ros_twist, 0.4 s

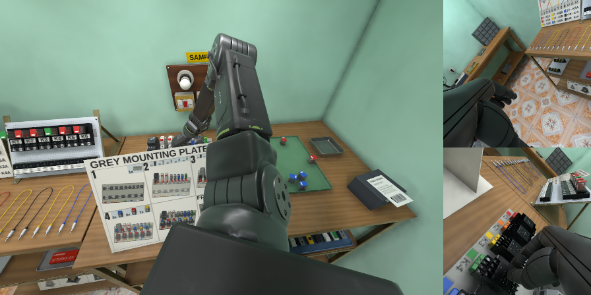R 379 -546 864, 0 0 -100, 93 38 0, 0, tips 10 34 104, 16 41 105, 6 37 57, -8 35 50, -18 33 46. L 507 257 1161, 0 0 -100, -100 0 0, 81, tips 13 10 103, 18 -89 104, 3 -90 105, -11 -90 102, -24 -88 86. Base. Head -75 43. Camera 74 -81 1404, 19 -71 -68, -97 -26 0

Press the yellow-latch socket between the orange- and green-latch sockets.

right_twist: {linear: {x: 0.000, y: 0.000, z: -0.024}, angular: {x: 0.00, y: 0.00, z: 0.00}}
right_gripper: {position: 0.000}
right_thumb: {thumb_x: -0.001, thumb_y: -0.010, thumb_z: 0.002}
right_index: {index_x: 0.000, index_y: 0.009, index_z: 0.001}
right_middle: {middle_x: 0.000, middle_y: 0.000, middle_z: 0.007}
right_ring: {ring_x: 0.000, ring_y: -0.002, ring_z: 0.007}
right_little: {little_x: 0.001, little_y: 0.000, little_z: 0.006}
left_twist: {linear: {x: 0.000, y: 0.000, z: 0.000}, angular: {x: 0.00, y: 0.00, z: 0.00}}
left_gripper: {position: 0.081}
left_thumb: {thumb_x: 0.000, thumb_y: 0.000, thumb_z: 0.000}
left_index: {index_x: 0.000, index_y: 0.000, index_z: 0.000}
left_middle: {middle_x: 0.000, middle_y: 0.000, middle_z: 0.000}
left_ring: {ring_x: 0.000, ring_y: 0.000, ring_z: 0.000}
left_little: {little_x: 0.000, little_y: 0.000, little_z: 0.000}
cmd_vel: {linear: {x: 0.000, y: 0.000}, angular: {z: 0.000}}
head: {pan: 0.00, tilt: 0.00}
